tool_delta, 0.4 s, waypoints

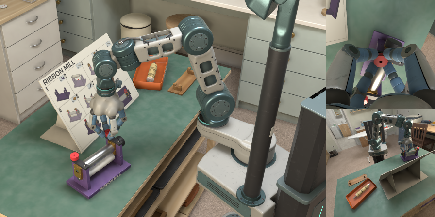R -165 953 1172, -1 100 0, 44 0 -90, 20, tips 0 -20 157, 20 0 157, 0 20 157, -19 0 157. Base. Camera 1090, 1 59 81, 100 -2 0

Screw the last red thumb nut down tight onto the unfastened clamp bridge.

R501500499501500609485t500512494i482500491m500484492r517500491 B500500500
